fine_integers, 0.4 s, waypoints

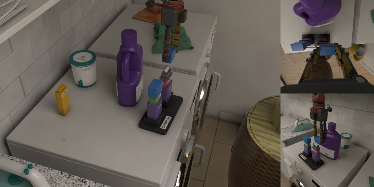R 511 -29 227, 1 -1 -100, 20 -98 1, 55. Camera 30 858 835, 44 -64 -62, -82 -57 0
51122,-2853,22657,31120,3220,209,5452

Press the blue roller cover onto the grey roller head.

49350,-298,21812,31241,3113,-36,4262
